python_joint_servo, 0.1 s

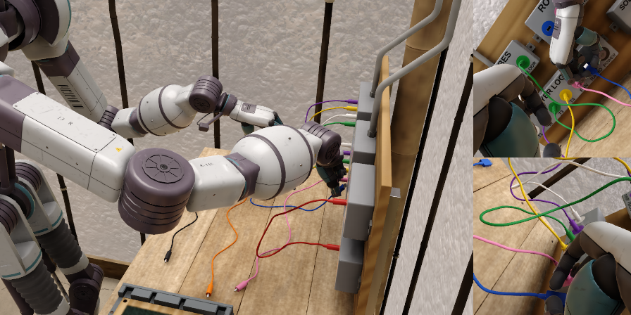R joints 75 24 -82 71 77 -38 -41, 836 31 117, 38 -4 -92, 21 98 4, 3, tips 24 40 133, 28 72 136, 9 56 78. L joints 16 21 -16 120 3 -60 4, 667 180 170, 49 15 -86, -84 33 -42, 14, tips 24 -34 133, 26 -83 135, 9 -54 93. Torso joints 568. Base. Camera 571 -1038 872, -1 85 -52, 100 2 0
right.servo_j([1.304, 0.418, -1.432, 1.243, 1.337, -0.660, -0.707])
right.gripper.move(0.003)
right.move_thumb(0.024, 0.040, 0.133)
right.move_index(0.028, 0.072, 0.136)
right.move_middle(0.009, 0.056, 0.078)
left.servo_j([0.276, 0.371, -0.278, 2.098, 0.046, -1.055, 0.071])
left.gripper.move(0.014)
left.move_thumb(0.024, -0.034, 0.133)
left.move_index(0.026, -0.083, 0.135)
left.move_middle(0.009, -0.054, 0.093)
torso.move(0.568)
base.move(0.000, 0.000, 0.000)

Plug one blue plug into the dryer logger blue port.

right.servo_j([1.304, 0.414, -1.430, 1.235, 1.342, -0.661, -0.715])
right.gripper.move(0.000)
right.move_thumb(0.025, 0.048, 0.129)
right.move_index(0.029, 0.064, 0.131)
left.move_index(0.026, -0.083, 0.136)
left.move_middle(0.009, -0.055, 0.092)
